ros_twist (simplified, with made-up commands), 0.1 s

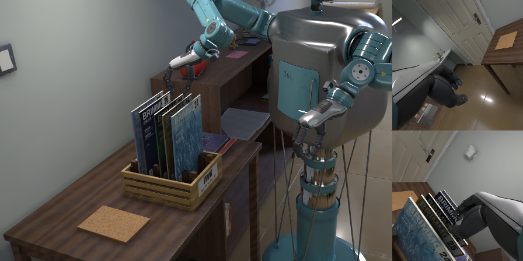R 529 -113 365, 13 -12 -98, 77 -62 18, 24, tips 15 27 124, 21 66 125, 4 67 125. L 437 382 313, 17 0 -99, -99 0 -17, 25, tips 15 -27 124, 22 -67 125, 4 -67 125. Base. Camera 1153 1123 842, -44 -80 -41, -86 51 -6

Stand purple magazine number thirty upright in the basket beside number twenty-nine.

right_twist: {linear: {x: -0.097, y: -0.188, z: 0.051}, angular: {x: 0.22, y: 0.23, z: -0.16}}
right_gripper: {position: 0.025}
right_thumb: {thumb_x: 0.000, thumb_y: 0.000, thumb_z: 0.000}
right_index: {index_x: 0.000, index_y: 0.000, index_z: 0.000}
right_middle: {middle_x: 0.000, middle_y: 0.000, middle_z: 0.000}
left_twist: {linear: {x: 0.000, y: 0.000, z: 0.000}, angular: {x: 0.00, y: 0.00, z: 0.00}}
left_gripper: {position: 0.025}
left_thumb: {thumb_x: 0.000, thumb_y: 0.000, thumb_z: 0.000}
left_index: {index_x: 0.000, index_y: 0.000, index_z: 0.000}
left_middle: {middle_x: 0.000, middle_y: 0.000, middle_z: 0.000}
cmd_vel: {linear: {x: 0.000, y: 0.000}, angular: {z: 0.00}}
